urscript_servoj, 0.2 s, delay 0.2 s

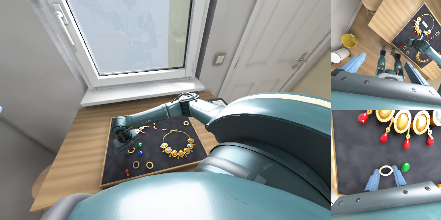R joints 59 27 -86 92 -119 81 64, 430 -88 833, 1 0 -100, 4 -100 0, 36. L joints 136 37 -104 100 -52 98 -119, 389 150 1276, 0 0 -100, 0 -100 0, 110. Torso joints 471. Base. Head -39 44. Camera 93 -52 1403, 56 -46 -69, -63 -77 0
servoj([1.0259, 0.4657, -1.5081, 1.6023, -2.0737, 1.4064, 1.1250]) # right
rq_move(171) # right
servoj([2.3715, 0.6522, -1.8160, 1.7534, -0.9111, 1.7164, -2.0693]) # left
rq_move(0) # left
set_torso([0.471])
set_base([0.000, 0.000, 0.0000])
set_head([-0.6875, 0.7670])

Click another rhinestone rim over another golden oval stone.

servoj([1.0393, 0.4755, -1.5000, 1.6280, -2.0619, 1.4262, 1.1332]) # right
rq_move(186) # right
set_base([0.000, 0.000, 0.0003])
set_head([-0.6851, 0.7663])
